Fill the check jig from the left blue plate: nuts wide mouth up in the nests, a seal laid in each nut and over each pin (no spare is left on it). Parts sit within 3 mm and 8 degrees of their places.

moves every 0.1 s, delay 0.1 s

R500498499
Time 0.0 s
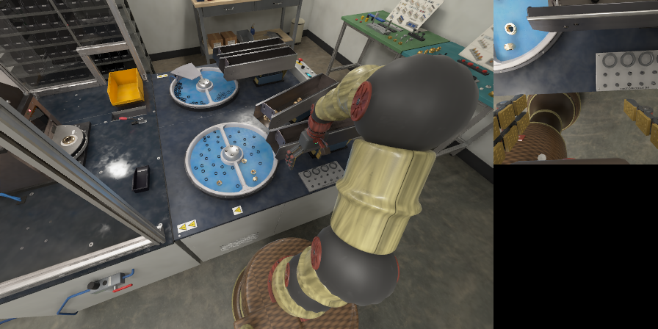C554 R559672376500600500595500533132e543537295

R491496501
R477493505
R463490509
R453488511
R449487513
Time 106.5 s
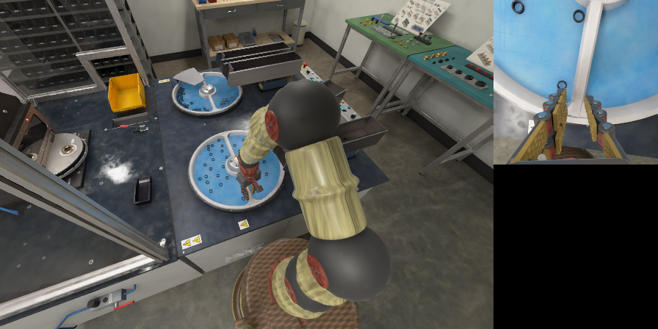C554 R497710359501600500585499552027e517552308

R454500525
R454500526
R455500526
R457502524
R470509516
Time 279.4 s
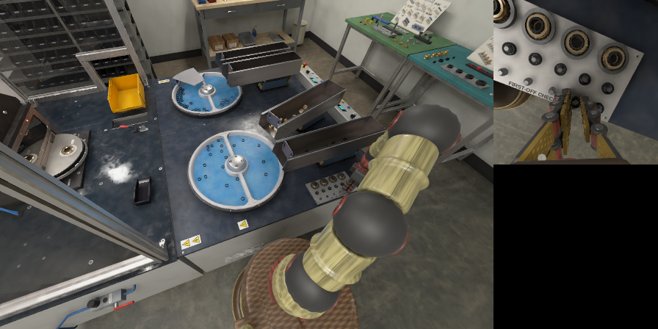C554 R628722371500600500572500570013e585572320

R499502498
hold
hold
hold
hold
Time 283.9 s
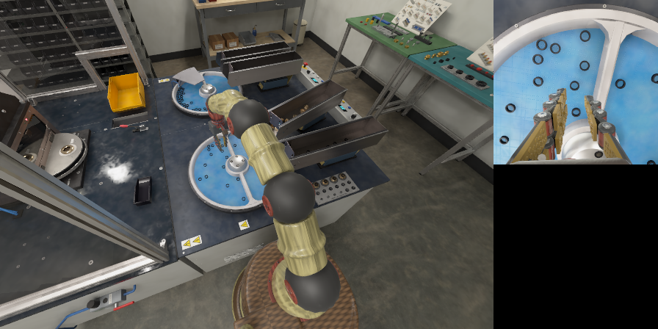C554 R461710433501600499586500552027e499589347

R502514501
R503503499
hold
hold
hold
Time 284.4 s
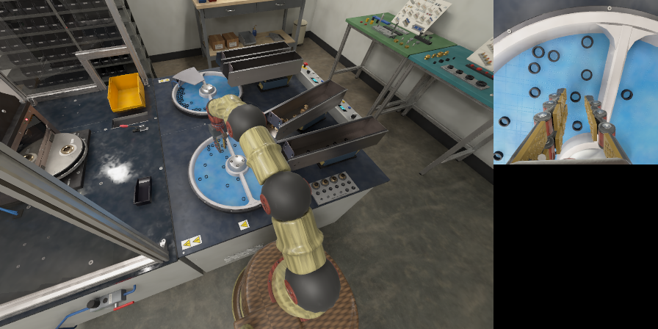C554 R460716435500600500586500551027e498595350

hold
R502498499
R503498499
hold
hold
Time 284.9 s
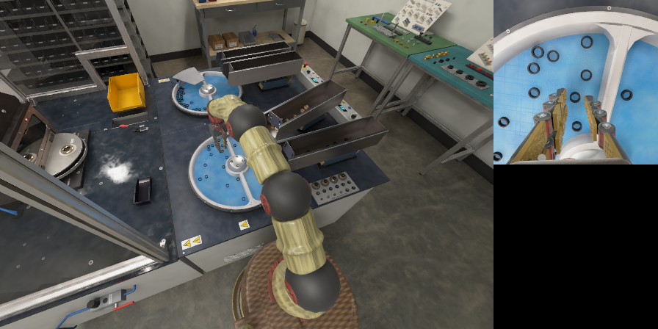C554 R461716435500600500586500551027e498595350

hold
R501504499
R501509499
R501510499
R501507500
hold
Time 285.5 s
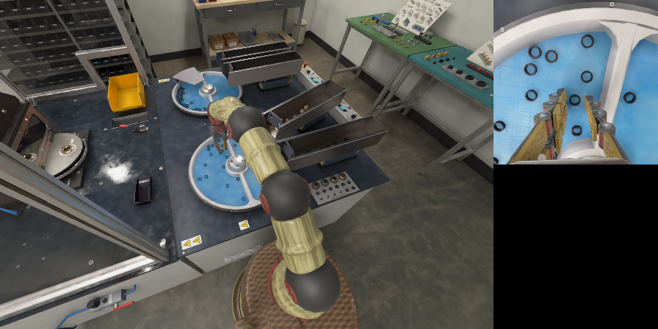C554 R461720435500600500586500551027e497597351

R502500498
R502499498500500500485
hold
hold
hold
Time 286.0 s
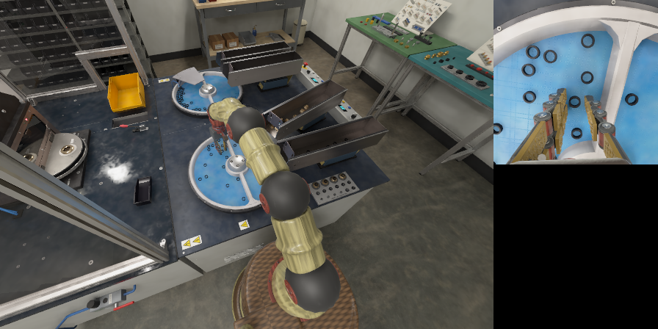C554 R461721435500600500586500551027e497598351

hold
hold
R501498500
hold
R501496499
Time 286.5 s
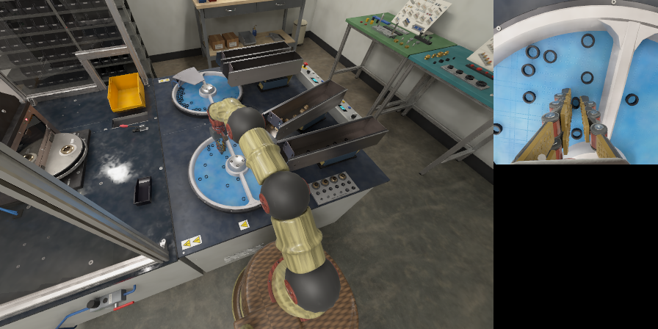C554 R461721435500600500586500551013e497598351

R502485498
R503474497
R506472493
R508479489
R506489491
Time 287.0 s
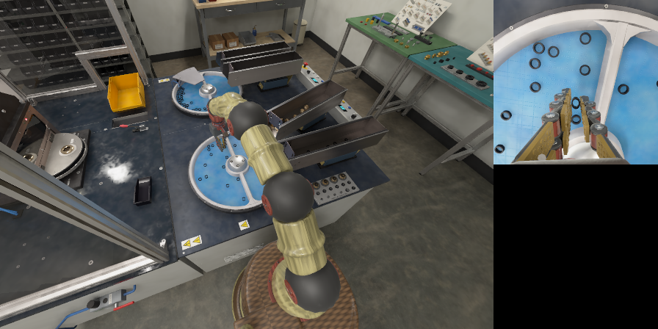C554 R462712433500600500586500551013e499591348

hold
R501499500
hold
hold
hold
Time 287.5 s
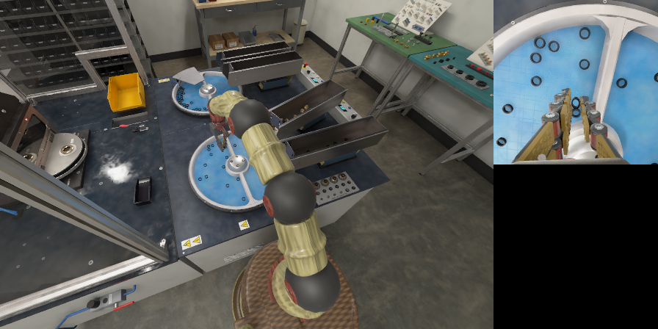C554 R463711431500600500586500551013e499589347

R502497498
R502496498
R501497499
hold
hold
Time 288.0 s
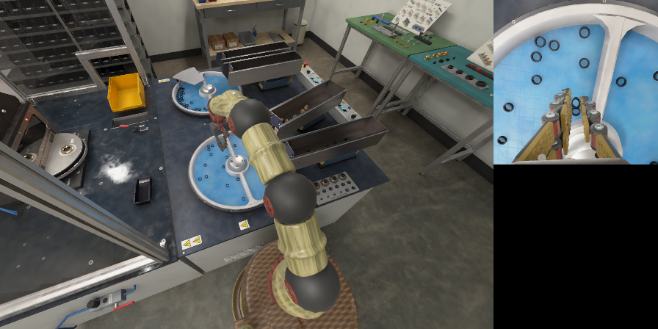C554 R463710431500600500586500551013e499588347

hold
R504484496
R508472491
R520475477501499500500
R531488463500498500500
R536496457499498500500
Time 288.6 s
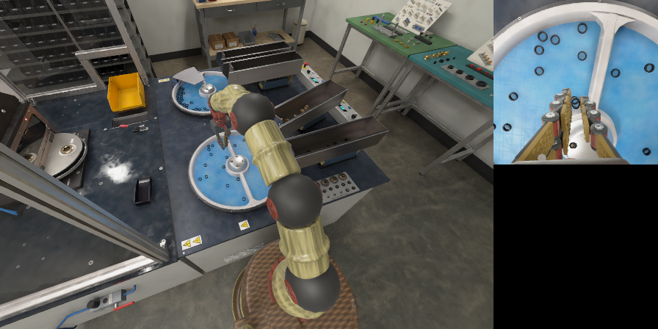C554 R467703426500600501586499552013e503579341

R535497458499498500500
R535499458499498500500
R535498458499498500500
R536498457
R536498457499498499500
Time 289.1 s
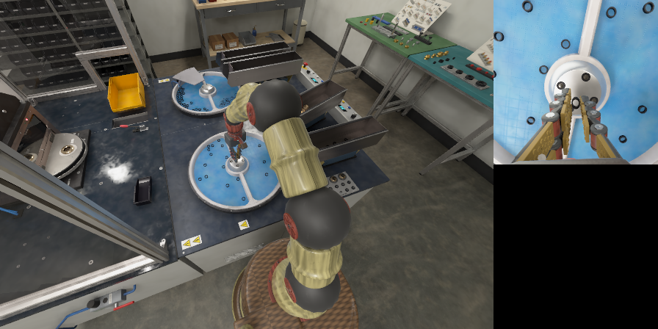C554 R485702404499600501583500555013e512563328

R536498457
R536499457499498500500
R536499457499498500500
R536498458
R537498459499498499500
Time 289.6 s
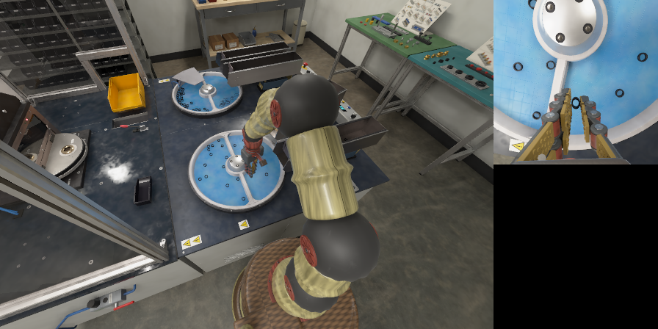C554 R504702381499600501582500558013e522553314

R538499461
R541500464499498499500
R545501469499498499500
R549502475500498499500e519498488
R551503481500498499500e520500491
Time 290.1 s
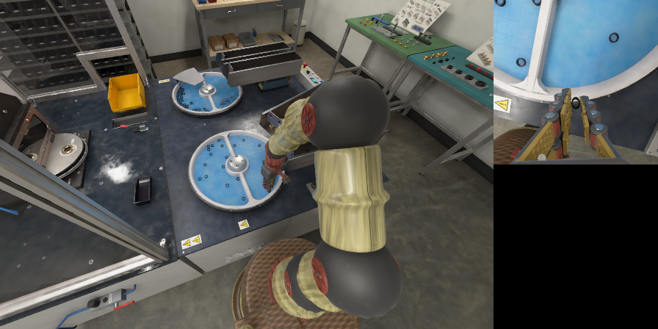C554 R525702361500600500580500561013e532547302

R552504488499498499500
R554505494499498499500
R554506501499498499500
R554507505500498499500
R554507508
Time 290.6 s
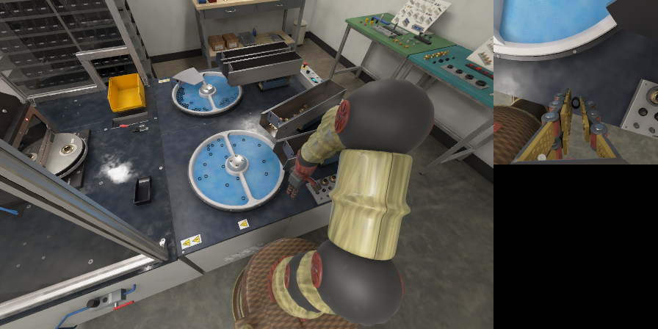C554 R554705356499600500577501564013e544547301

R554506510500498498500
R554506511
R553507511500498498500
R553507511
R554506511500498499500
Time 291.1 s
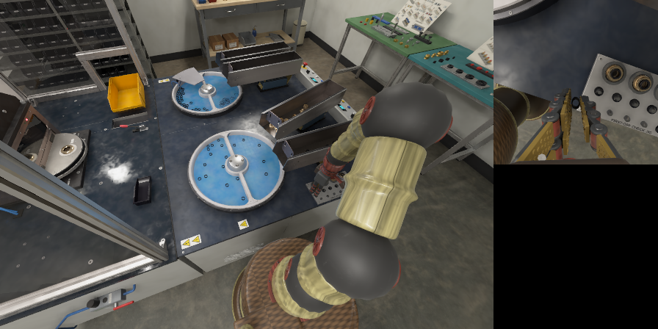C554 R582709360499600500575501566013e558553308

R554506511
R553507511501498498500
R551507511
R546507510500499498500
R529511506500499499500
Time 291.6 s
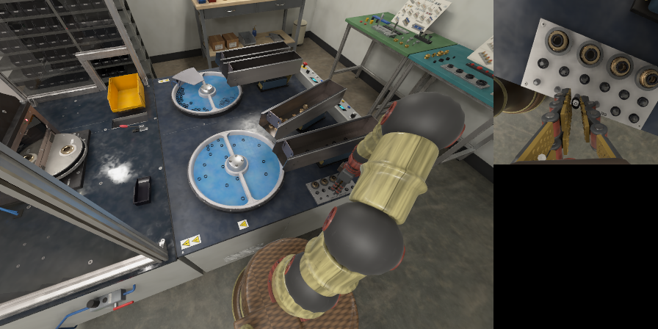C554 R611714366499600500573501569013e574561314

R511515502
R502509500
R500501500
hold
R500499499
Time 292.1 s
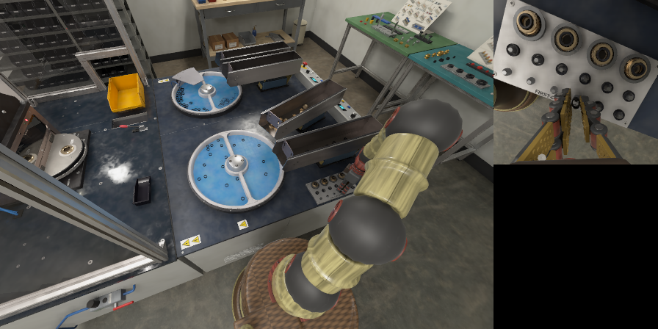C554 R618719367500600500572500569013e579567317

hold
hold
R499499500
R498499500
R498499499
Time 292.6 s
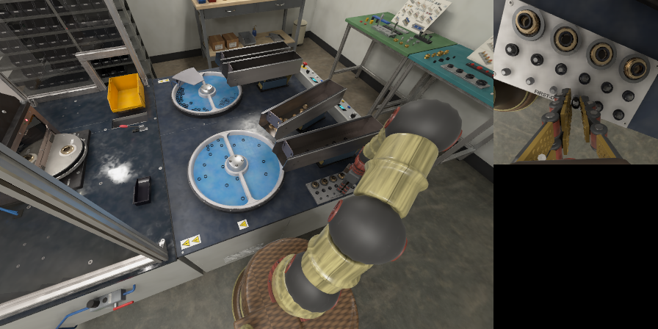C554 R618720368500600500572500569013e579567317

hold
hold
R500501499
R500503499
R500505499
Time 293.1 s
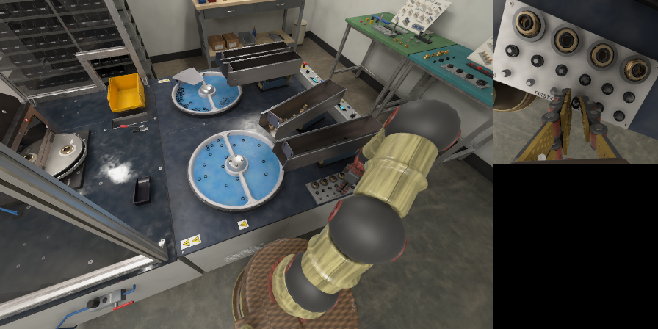C554 R618720368500600500572500569013e580567317

R499506499500500500509
hold
hold
R499500498
hold
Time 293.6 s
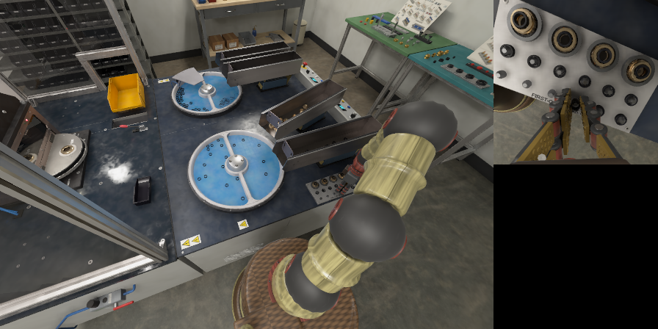C554 R618723368500600500572500569013e580569318

hold
hold
hold
hold
R498483499
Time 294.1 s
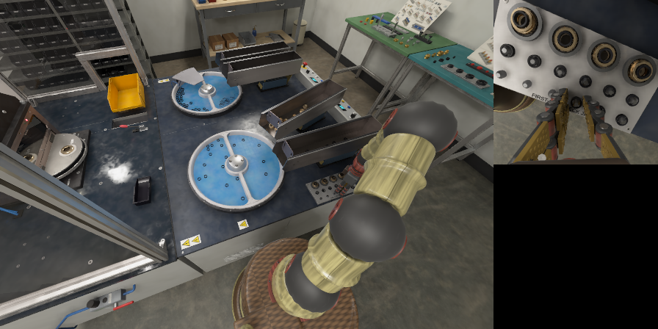C554 R618723368500600500572500569022e580569318

R495470498500500500505
R479469493
R461479488500501500500
R451488487500502500500
R448494486500502500500
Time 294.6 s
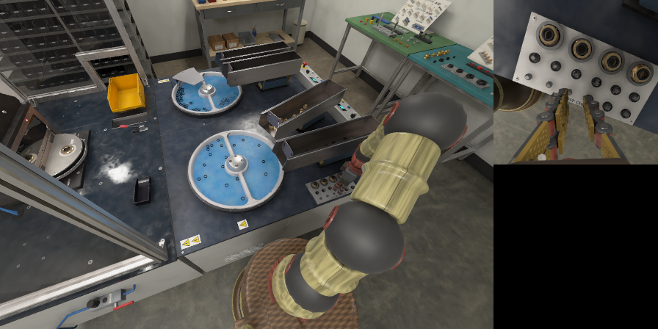C554 R609712366500600500573500569022e572560313

R448497485
R448497485500501501500
R448497485500502501500
R447496485500502501500
R447497485
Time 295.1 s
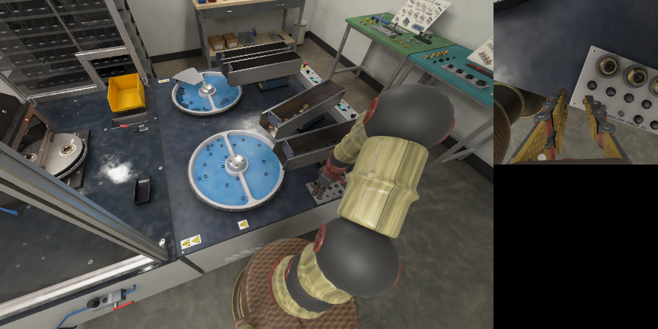C554 R581711358501600500575499566027e557553307

R447497485500501501500
R447497486500502501500
R447497486500502501500
R447497489500502501500
R447497493
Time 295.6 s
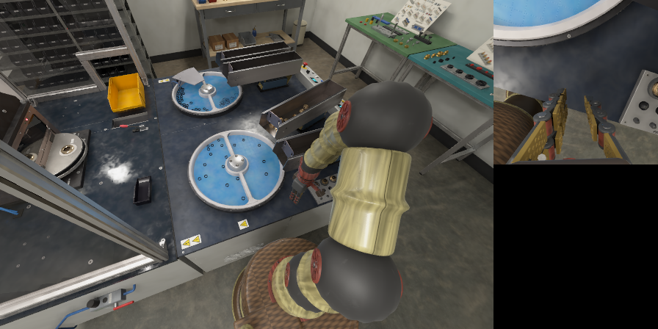C554 R553709351502600500577499564027e543548302

R446497498500501502500
R446498502499502502500
R447499508499502502500
R448499513500502502500
R449499518500502502500
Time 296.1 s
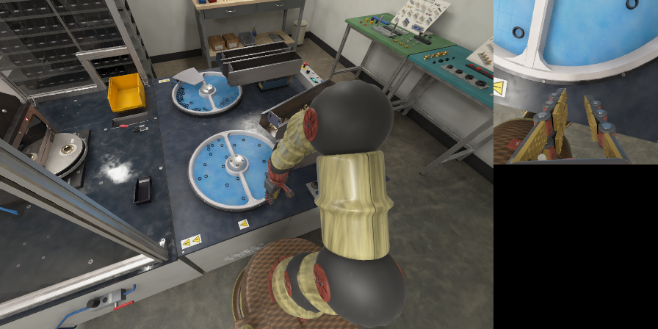C554 R524709352502600500579499561027e530548302

R451499523500502502500
R453499528
R455499530500502502500
R456500532
R457500533501501501500
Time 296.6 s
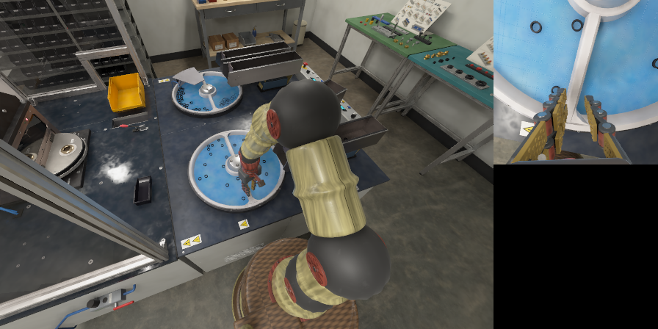C554 R498709364501600499581500558027e518553310

R457500533501502501500
R457499533
R458499533501501501500
R458499533501502501500
R458500533
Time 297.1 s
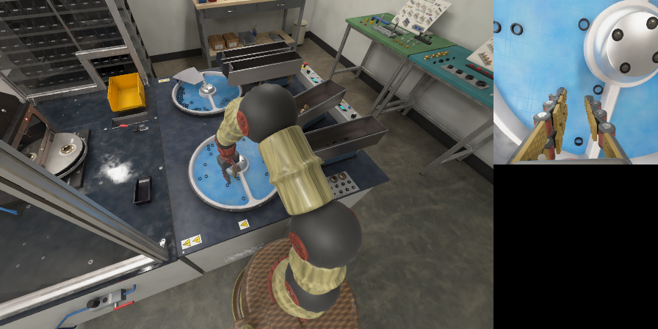C554 R474709382501600500583499556027e506561320

R457500533501502501500
R458499532
R458499531501501501500
R459499532500502501500
R461501530500502501500
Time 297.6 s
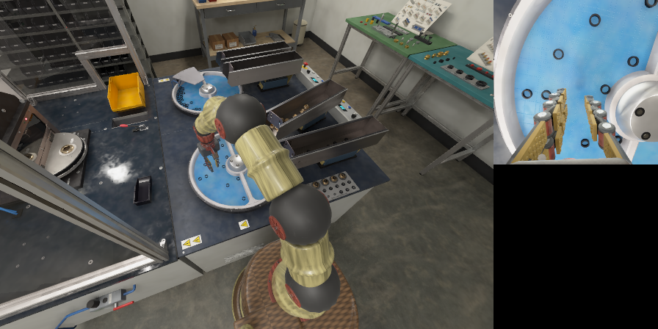C554 R451710400501600500585499553027e493574330

R473509521
R486516510
R496511503
hold
hold
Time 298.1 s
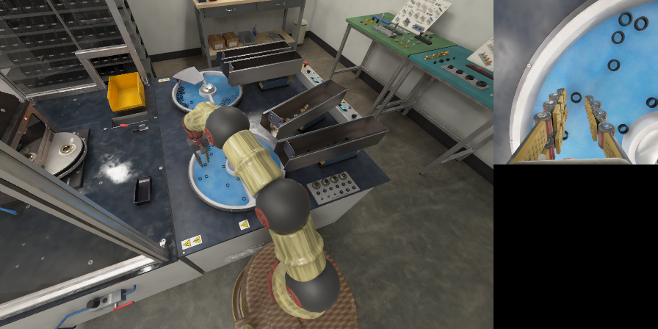C554 R438716409501600499586500552027e486586337

hold
hold
hold
R501498500
R502498500
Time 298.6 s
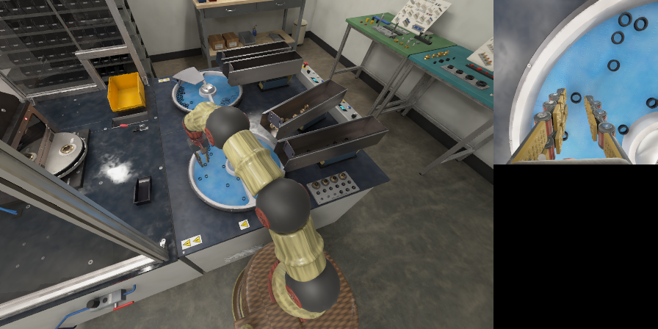C554 R438715410500600500586500552027e486586337

hold
R502498499
hold
hold
R501503499
R502509498
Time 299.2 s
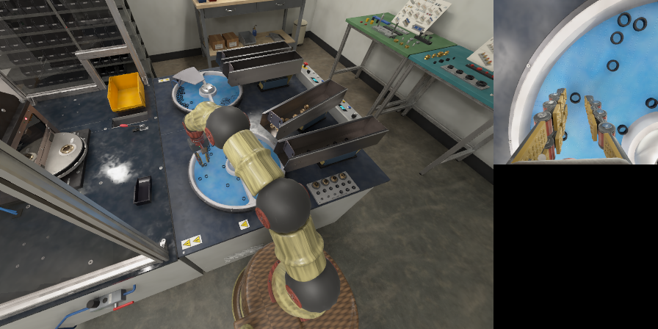C554 R438715410500600500586500552027e486586337

R502511498
R501508499
hold
R502499499
hold
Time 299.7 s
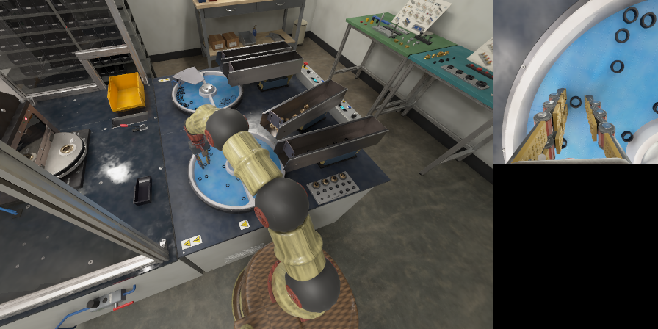C554 R438720409500600500586500552027e486588338

R501498499500500500485
hold
hold
hold
hold
